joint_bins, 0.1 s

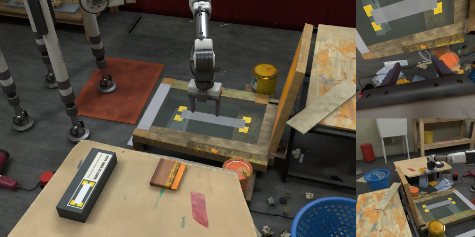R joints -26 92 104 102 -88 -76 17, 699 -200 287, 1 0 -100, 100 -5 1, 80. Torso joints 118. Base. Camera 958 -1358 1359, -22 70 -68, 97 25 -5

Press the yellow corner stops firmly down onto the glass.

done
